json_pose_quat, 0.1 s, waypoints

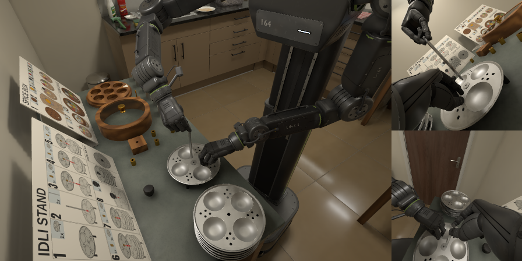R 421 -95 189, -38 22 -90, 50 87 0, 0, tips 12 31 105, 13 46 106, 5 38 55, -8 35 49, -18 34 44. L 391 -47 44, 38 -21 -90, -79 44 -43, 1, tips 13 -33 104, 20 -46 105, 5 -47 106, -8 -34 56, -18 -33 50. Base. Camera 746 297 632, -50 -55 -67, -72 69 -2
{"right": {"position": [0.421, -0.095, 0.189], "rotation": [0.218, -0.251, -0.941, -0.059], "gripper": 0.000, "thumb": [0.012, 0.031, 0.105], "index": [0.013, 0.046, 0.106], "middle": [0.005, 0.038, 0.055], "ring": [-0.008, 0.035, 0.049], "little": [-0.018, 0.034, 0.044]}, "left": {"position": [0.391, -0.047, 0.044], "rotation": [0.112, -0.494, 0.841, -0.190], "gripper": 0.001, "thumb": [0.013, -0.033, 0.104], "index": [0.020, -0.046, 0.105], "middle": [0.005, -0.047, 0.106], "ring": [-0.008, -0.034, 0.056], "little": [-0.018, -0.033, 0.050]}, "base": [0.000, 0.000, 0.000]}

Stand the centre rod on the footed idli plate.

{"right": {"position": [0.417, -0.083, 0.183], "rotation": [0.218, -0.251, -0.941, -0.060], "thumb": [0.013, 0.039, 0.102], "index": [0.015, 0.039, 0.102], "middle": [0.005, 0.038, 0.054], "ring": [-0.008, 0.034, 0.050]}, "left": {"position": [0.390, -0.046, 0.039], "rotation": [0.109, -0.498, 0.840, -0.186], "gripper": 0.018, "thumb": [0.012, -0.016, 0.107], "index": [0.020, -0.047, 0.105], "middle": [0.005, -0.046, 0.105], "ring": [-0.009, -0.033, 0.056], "little": [-0.017, -0.032, 0.050]}, "base": [0.001, 0.001, 0.000]}
